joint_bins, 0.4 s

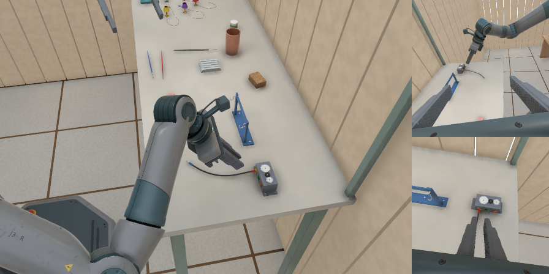R joints 52 26 -52 108 -149 96 55, 709 -129 890, 57 3 -82, 2 -100 -2, 15. L joints 25 74 -13 121 126 -57 131, 503 270 1085, 25 -87 -43, -97 -26 -6, 128. Torso joints 685. Camera 530 -636 1599, 12 64 -76, 98 -19 0

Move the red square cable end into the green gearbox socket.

130 126 121 121 125 124 132 30 127 128 128 128 128 128 127 255 129
